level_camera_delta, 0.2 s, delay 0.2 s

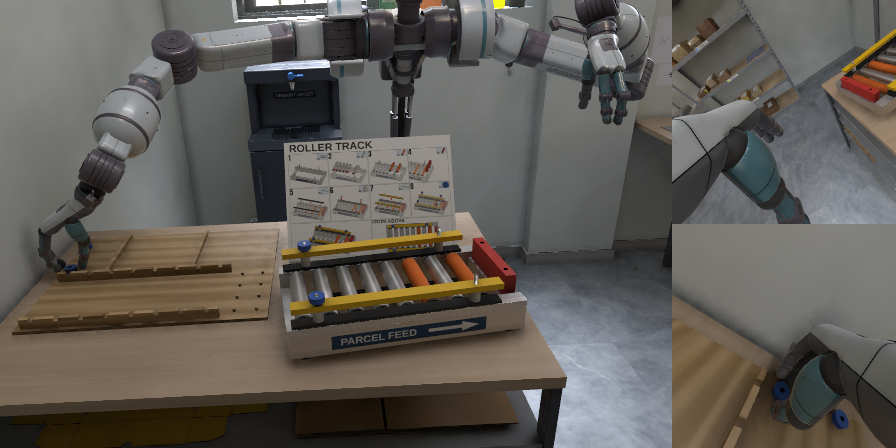R -681 626 1203, 0 100 -3, -100 0 -3, 35, tips 21 31 153, 34 86 154, 9 86 155. L 601 332 1311, 0 100 0, -4 0 100, 119, tips 21 14 152, 30 -130 154, 6 -130 154. Base. Camera 1512, -2 42 91, 100 5 0

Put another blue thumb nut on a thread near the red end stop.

R500504500500500500496t500503500i500497500m500497500 L500500500t500500500i500500500m500500500 B500500500
